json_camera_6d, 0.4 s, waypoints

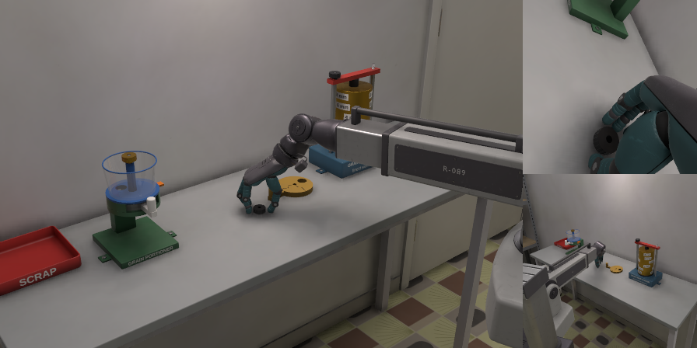R -4 82 1545, 1 89 45, -100 -1 2, 38, tips 15 21 122, 21 74 123, 4 74 123, -13 74 120, -28 77 107. Camera 765, 0 -90 -44
{"arm": {"position": [-0.004, 0.082, 1.545], "rotation": [-0.024, 0.449, -0.893, -1.000, -0.005, 0.024], "gripper": 0.038, "thumb": [0.015, 0.021, 0.122], "index": [0.021, 0.074, 0.123], "middle": [0.004, 0.074, 0.123], "ring": [-0.013, 0.074, 0.120], "little": [-0.028, 0.077, 0.107]}}

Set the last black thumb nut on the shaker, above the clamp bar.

{"arm": {"position": [-0.005, 0.082, 1.545], "rotation": [-0.024, 0.449, -0.893, -1.000, -0.005, 0.024], "gripper": 0.008, "thumb": [0.016, 0.032, 0.122], "index": [0.021, 0.065, 0.123], "middle": [0.004, 0.065, 0.124], "ring": [-0.013, 0.071, 0.120], "little": [-0.027, 0.075, 0.107]}}
